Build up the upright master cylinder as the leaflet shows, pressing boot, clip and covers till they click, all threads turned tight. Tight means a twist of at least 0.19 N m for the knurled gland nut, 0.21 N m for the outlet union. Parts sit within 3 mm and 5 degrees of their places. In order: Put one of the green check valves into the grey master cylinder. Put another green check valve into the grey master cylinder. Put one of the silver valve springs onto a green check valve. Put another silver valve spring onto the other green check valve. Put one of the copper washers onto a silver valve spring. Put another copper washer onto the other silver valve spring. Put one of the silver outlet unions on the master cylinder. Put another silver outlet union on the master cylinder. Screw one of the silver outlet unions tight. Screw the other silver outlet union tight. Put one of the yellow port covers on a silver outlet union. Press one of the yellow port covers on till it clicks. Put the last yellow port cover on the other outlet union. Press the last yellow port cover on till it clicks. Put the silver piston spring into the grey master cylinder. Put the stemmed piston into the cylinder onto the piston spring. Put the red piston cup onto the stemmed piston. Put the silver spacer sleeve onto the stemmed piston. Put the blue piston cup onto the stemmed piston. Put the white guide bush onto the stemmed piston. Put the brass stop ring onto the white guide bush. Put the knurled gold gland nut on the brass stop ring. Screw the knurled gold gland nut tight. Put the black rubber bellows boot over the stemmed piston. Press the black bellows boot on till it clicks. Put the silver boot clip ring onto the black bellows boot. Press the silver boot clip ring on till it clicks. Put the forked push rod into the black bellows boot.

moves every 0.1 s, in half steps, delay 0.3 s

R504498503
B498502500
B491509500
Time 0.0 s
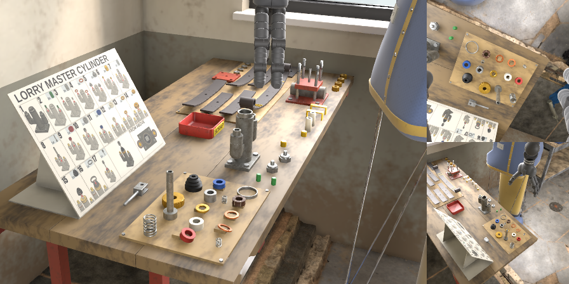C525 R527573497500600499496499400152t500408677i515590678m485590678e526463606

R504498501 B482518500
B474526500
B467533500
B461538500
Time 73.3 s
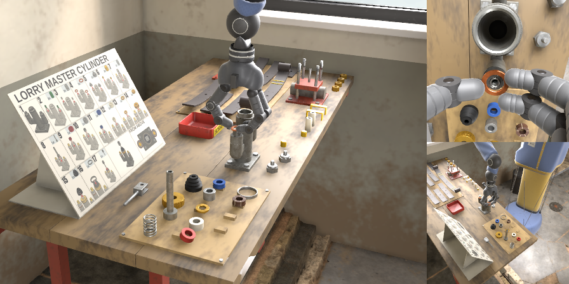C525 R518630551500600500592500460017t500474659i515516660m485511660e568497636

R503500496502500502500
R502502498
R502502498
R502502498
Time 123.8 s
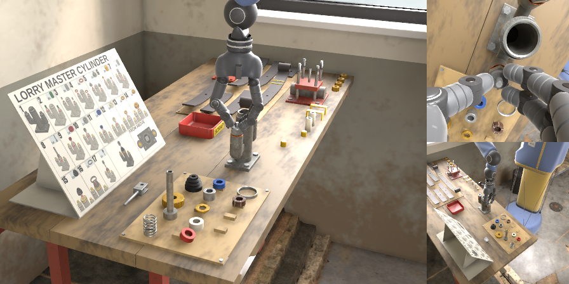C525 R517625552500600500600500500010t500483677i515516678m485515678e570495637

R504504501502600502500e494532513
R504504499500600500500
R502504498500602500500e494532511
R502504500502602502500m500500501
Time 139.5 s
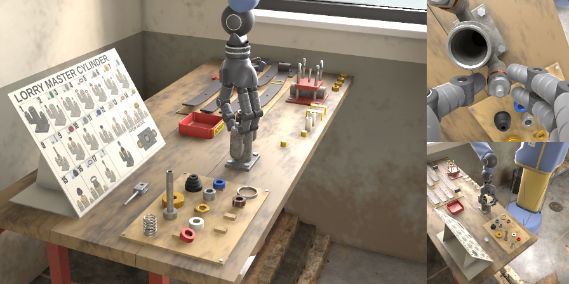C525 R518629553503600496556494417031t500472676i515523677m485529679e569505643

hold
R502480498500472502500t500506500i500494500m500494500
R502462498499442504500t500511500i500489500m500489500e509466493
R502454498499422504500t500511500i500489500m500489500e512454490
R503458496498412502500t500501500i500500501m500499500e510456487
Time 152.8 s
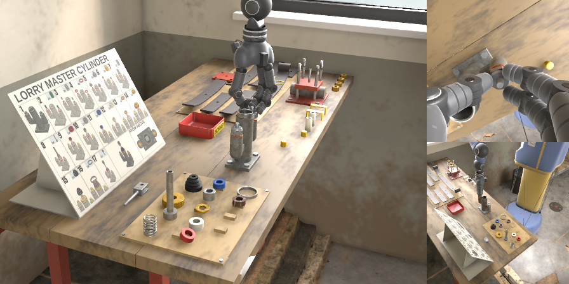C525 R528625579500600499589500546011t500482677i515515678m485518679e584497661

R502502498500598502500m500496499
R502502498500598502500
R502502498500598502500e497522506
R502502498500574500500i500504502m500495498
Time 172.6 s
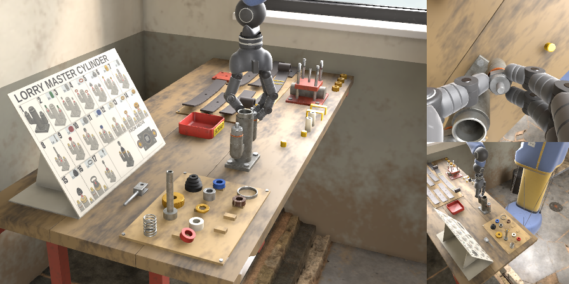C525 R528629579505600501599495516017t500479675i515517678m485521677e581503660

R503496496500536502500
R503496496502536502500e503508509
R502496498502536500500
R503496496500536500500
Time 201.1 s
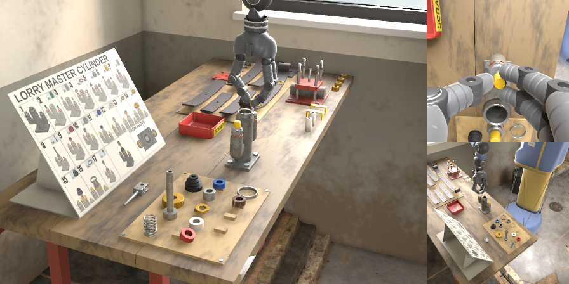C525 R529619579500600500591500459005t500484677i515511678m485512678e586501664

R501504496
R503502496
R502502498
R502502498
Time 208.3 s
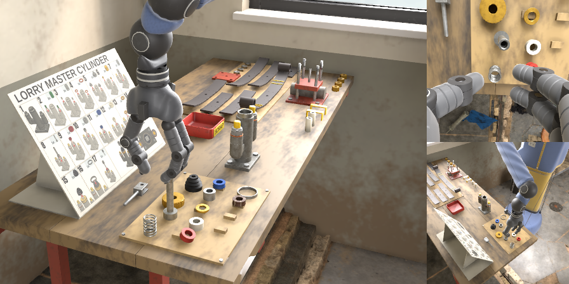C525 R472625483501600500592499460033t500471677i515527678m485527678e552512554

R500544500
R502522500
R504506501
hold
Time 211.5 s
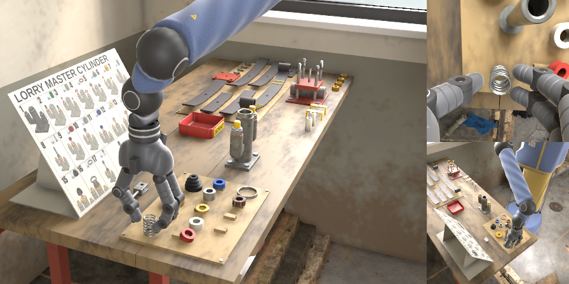C525 R469649479500600500592500461033t500471677i515527678m485527678e550530547

Rt500505500i500495500m500495500
Rt500505500i500495500m500495500
Rt500501500i500499500m500499500
Rt500504498i500498499m500497499
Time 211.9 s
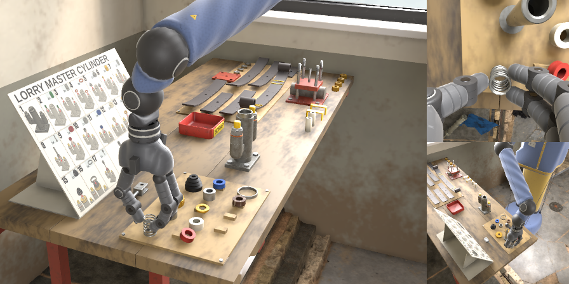C525 R469649479500600500592500461020t500478677i515520678m485520678e550530547

Rt500507497i500495498m500495498
Rt500508497
Rt500508497i500493498m500493498
hold
hold
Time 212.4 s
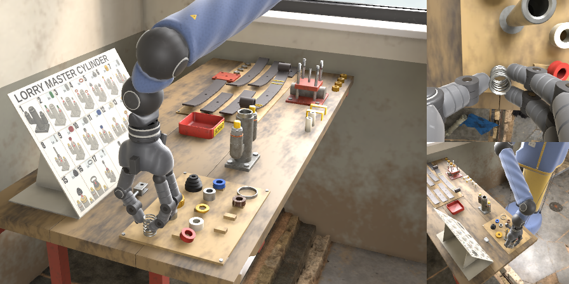C525 R469649479500600500592500461017t500480677i515519678m485519678e550530547

Ri500494498m500494498
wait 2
R504474501
R502446500
R502420498
R504408499
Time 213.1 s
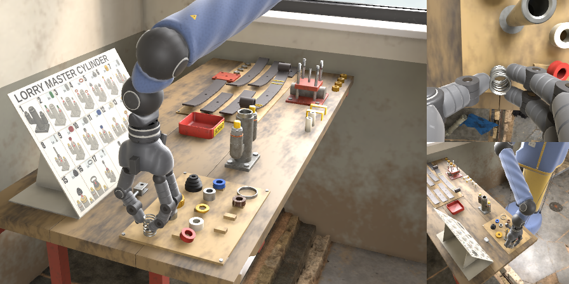C525 R469649479500600500592500461016t500480676i515519678m485519678e550530547

R504394503
R507394509
R521408532500502500500
R535430558
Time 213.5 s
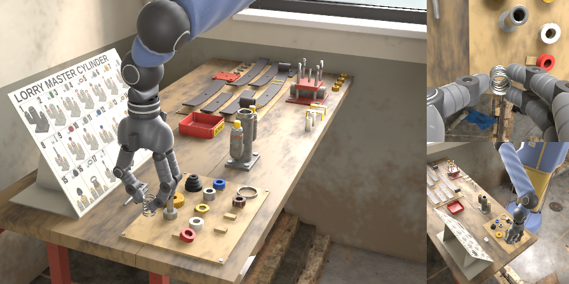C525 R469634479500600500592500461016t500480676i515519678m485519678e551520549

R548456579e507434596
R556478590e509442605
R560490593e507464608
R558494592
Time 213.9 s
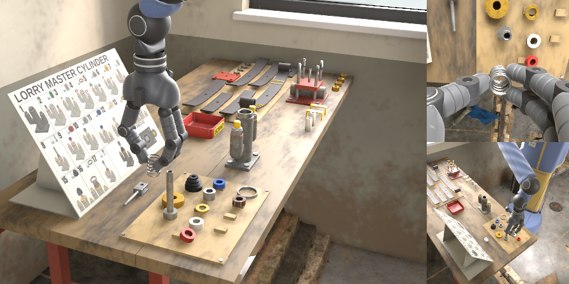C525 R473615485499600500592501460016t500480676i515519678m485519678e553506560

R556496590
R558496590
R558492590
R558492592e525486595
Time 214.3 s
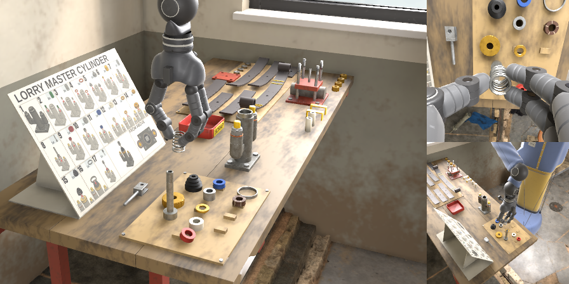C525 R485612505499600500592501460016t500480676i515519678m485519678e555495585

R560494591e530486592
R558494590e532488590
R556492590e534494593
R558492590e536496589
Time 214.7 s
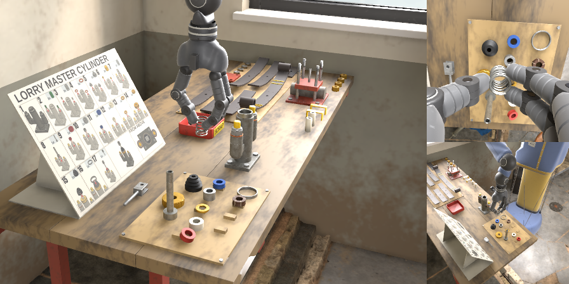C525 R497611525499600500592501460016t500480676i515519678m485519678e560491608

R559492588
R555492586502502498500
R550496579
R544498566
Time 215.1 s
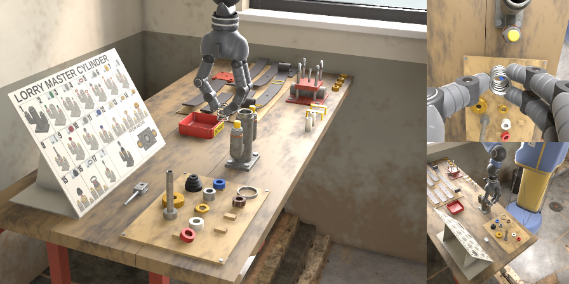C525 R509610544499600500592500460016t500480676i515519678m485519678e569489629

R533506548e525506545
R522514530e514508529
R512510514e504508513
hold
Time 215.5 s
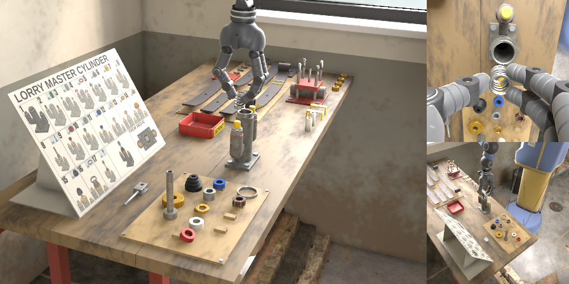C525 R520610561499600500591501459016t500480676i515519678m485519678e578488646

hold
hold
hold
hold
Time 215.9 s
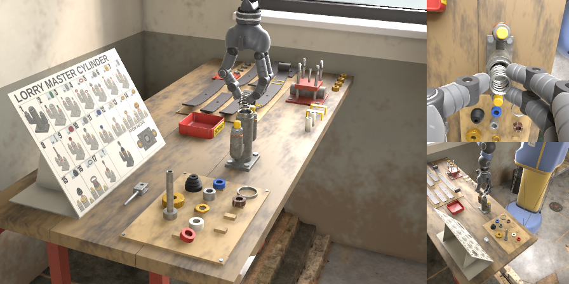C525 R523612566500600500591500459016t500480676i515519678m485519678e580489650

R501498496
hold
hold
hold
hold
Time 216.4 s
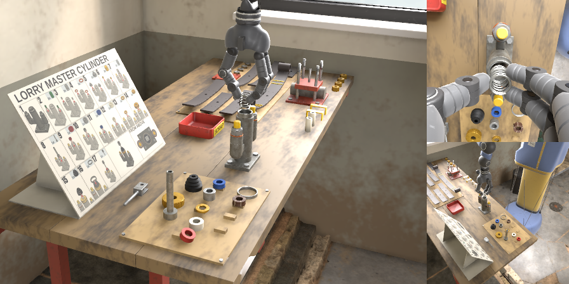C525 R523612566500600500591500459016t500480676i515519678m485519678e580489650

R505500497
R505504497
R503504496
R500502498
R502502498
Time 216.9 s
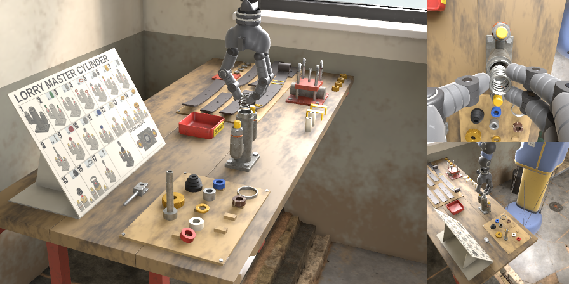C525 R523612566500600500591500459016t500480676i515519678m485519678e580489650

R502502498
R502502498
R502502498
R502504498
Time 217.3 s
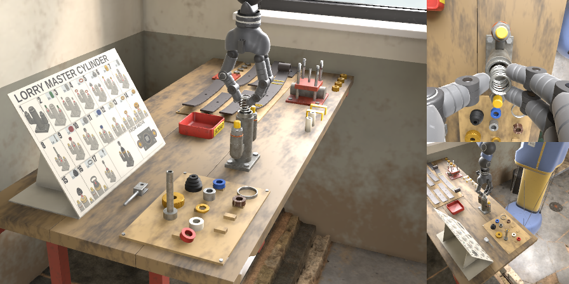C525 R523614566500600500591500459016t500480676i515519678m485519678e579490650

R503506496
R503506496
R502506498
R502508498
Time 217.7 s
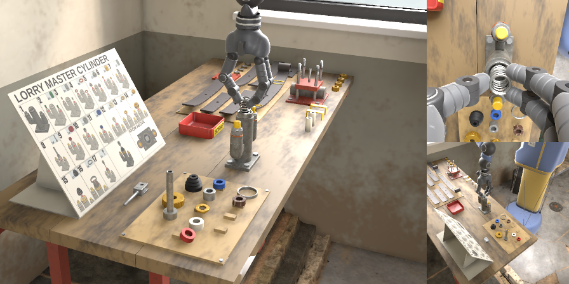C525 R523615566500600500591500459016t500480676i515519678m485519678e579491650

R502508498
R503508496
R503506496
hold
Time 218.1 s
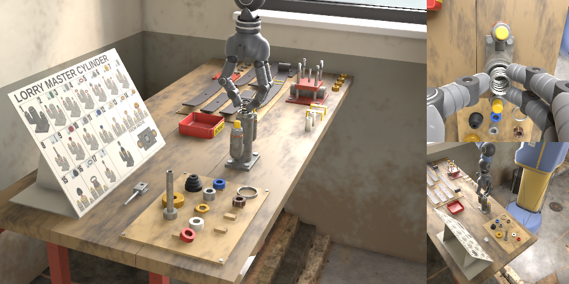C525 R523617566500600500591500459016t500480676i515519678m485519678e578492650

hold
R500498498
hold
R502498498
hold
Rt500504499i500497499m500497499
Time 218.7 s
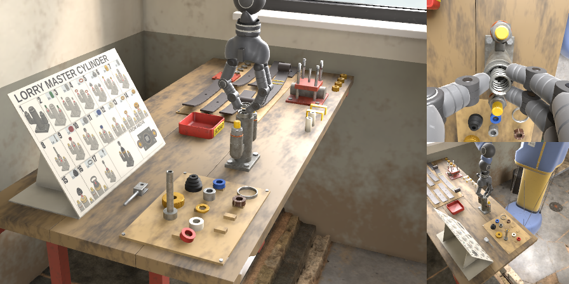C525 R523619565500600500591500459016t500480676i515519678m485519678e578493649

Rt500501500i500499500m500500501
Rt500499500i500502500m500502500
Rt500497500i500503500m500503500
Rt500496500i500504500m500505500
Ri500504500
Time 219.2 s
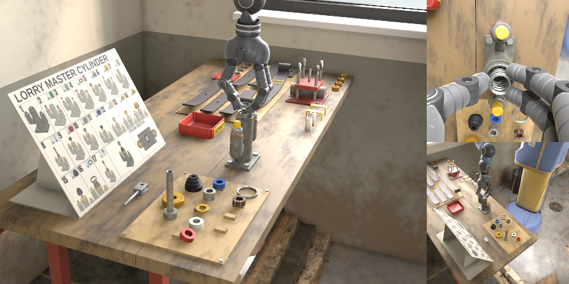C525 R523619566500600500591500459018t500479677i515519678m485519678e578493650

Rm500504500
hold
hold
hold
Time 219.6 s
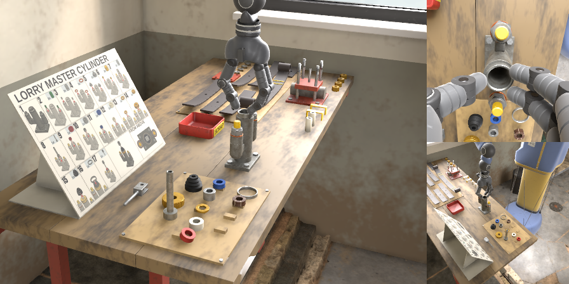C525 R523619566500600500591500459026t500475677i515524678m485523678e578493650

R491478480t500501500i500498500m500498500
R478462458
R462470431e468486436
R451494413e455500418
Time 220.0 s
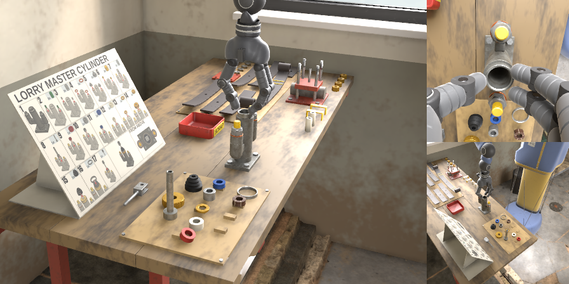C525 R523619565500600500591500459027t500475677i515524678m485525678e578493650

R445508402e448512409
R445512402e450518407
R447510404500498502500e454520408
R449512405e458524408
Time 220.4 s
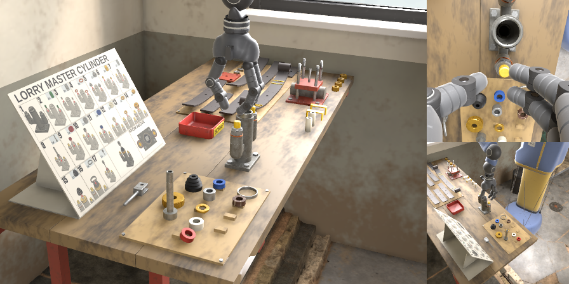C525 R514615550501600501591500459025t500475677i515523678m485523678e572491637

R447510404e461524403
R447512404e464526399
R447512404e468528398
R447510404e474530397
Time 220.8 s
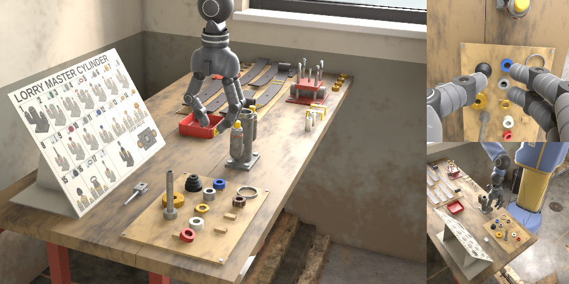C525 R502618530501600501592500460025t500475677i515523678m485523678e562494616

R449510405e479532393
R448510409e483532392
R455508418
R461508427500498502500
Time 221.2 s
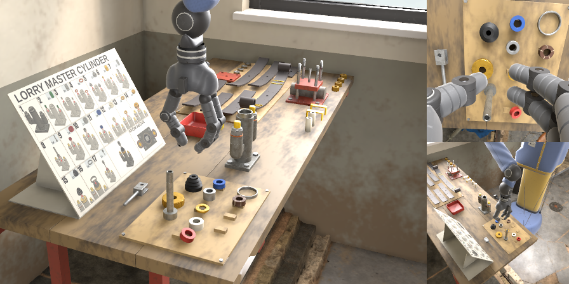C525 R489621510501600501592499460025t500475677i515523678m485523678e555499593

R469506442
R476504458
R489500478
R499498492
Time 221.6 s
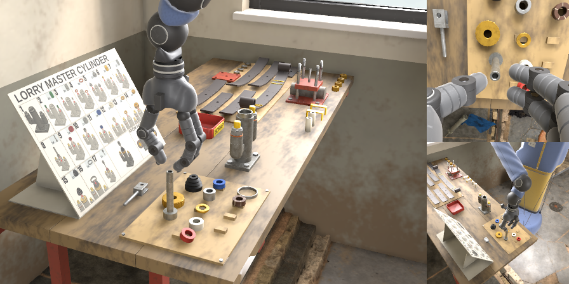C525 R479623493501600501592499461025t500475677i515523678m485523678e552504571

hold
hold
hold
hold
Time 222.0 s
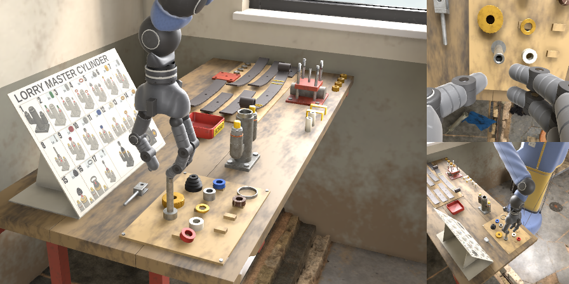C525 R477623489500600501592500461025t500475677i515523678m485523678e552507564

R508518511
R513536520
R511542518
R505532509
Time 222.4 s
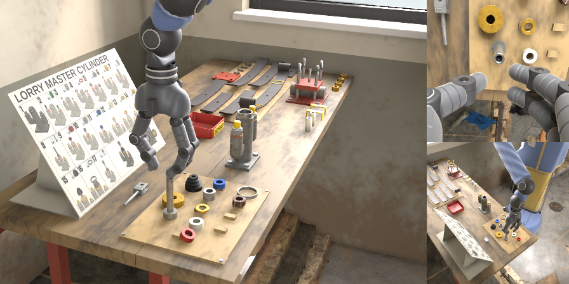C525 R477624489500600500592500461025t500475677i515523678m485523678e552507564

R504518501
hold
hold
hold
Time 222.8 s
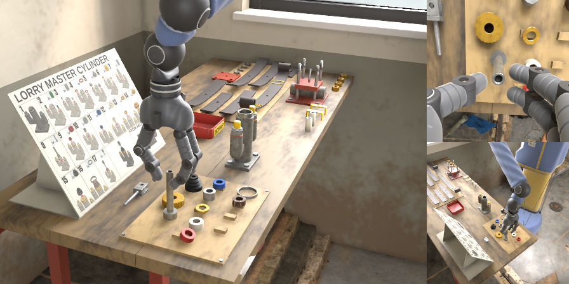C525 R479632493500600500592500461025t500475677i515523678m485523678e550511569

R502498500t500505500i500495500m500496500
Rt500506500m500495500
R504498501t500506500i500494500m500495500
Rt500506500i500494500m500495500
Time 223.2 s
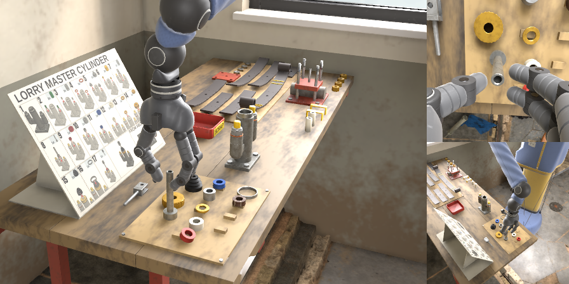C525 R479632493500600500592500461024t500476677i515522678m485523678e550511569

Rt500506500i500494500m500495500
Rt500506500i500494500m500495500
Rt500501499i500499499m500495500
Rt500500499m500495500
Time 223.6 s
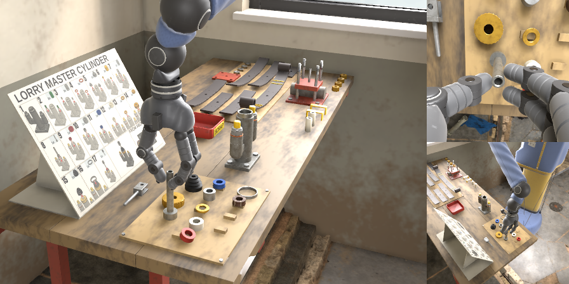C525 R479632493500600500592500461010t500483677i515515678m485516678e550511569

Rm500495500
Rt500503499i500498499m500500499
Rt500506498i500496499m500499499
Rt500508497i500494498m500497498
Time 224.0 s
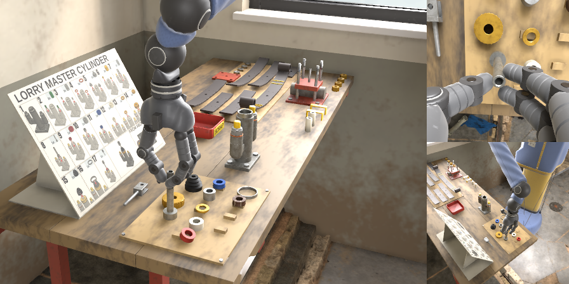C525 R479632493500600500592500461007t500484677i515515678m485511678e550511569

Rt500509496i500492497m500496498
Rt500507497
Ri500491497
hold
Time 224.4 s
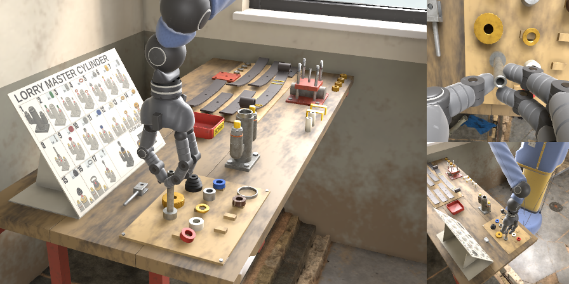C525 R479632493500600500592500461003t500486676i515515678m485508677e550511569

hold
hold
hold
hold
R502476498
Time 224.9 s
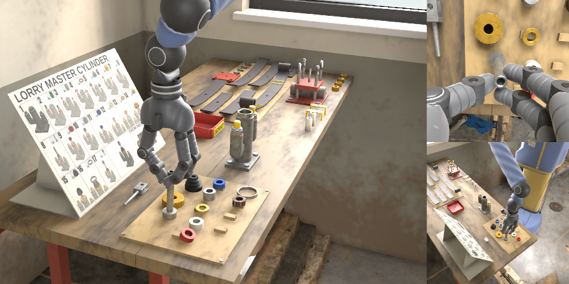C525 R479632493500600500592500461001t500487676i515515678m485506676e550511569

R506452503
R515434521e510458524
R530432541500502498500e513452547
R538438563e513456569
R545448574e515462581
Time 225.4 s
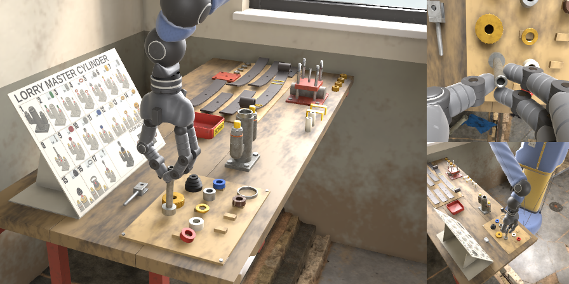C525 R479628493500600500592500461001t500487676i515516679m485506676e551509570

R548454579501500496500e519466586
R548454577e521468584
R550456577501500496500e523470583
R550454577501500496500e527470581
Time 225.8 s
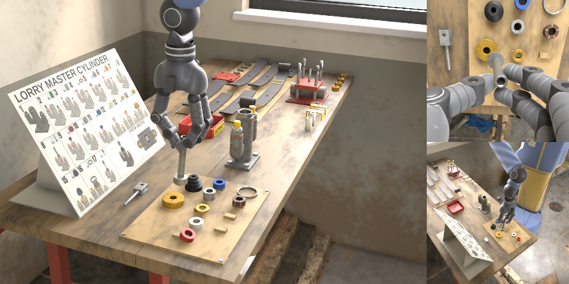C525 R488614508500600500592500460001t500487676i515516679m485506676e556495591

R550454579e530472580
R548454579501500496500e534472578
R550456579e536474577
R550456579501502496500e544458566
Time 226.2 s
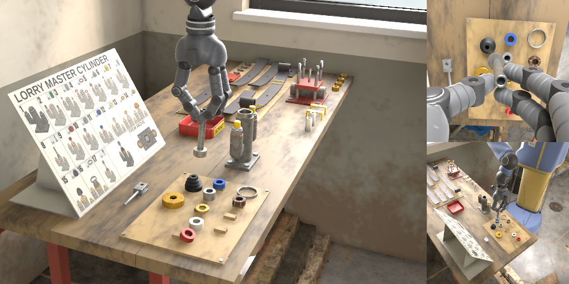C525 R497607522502600500592499460001t500487676i515516679m485506676e561490605

R548454579e552444557
R550452577501500496500e551454559
R551456575501500496500e548472565
R547464574
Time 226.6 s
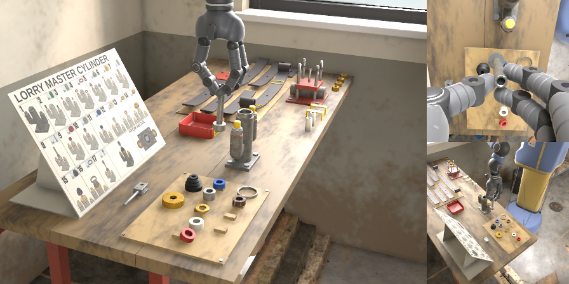C525 R507598540503600500592497460001t500487676i515516679m485506676e570482623

R540484567
R532506552503500496500
R520524528t500505498i500490496
R509532508
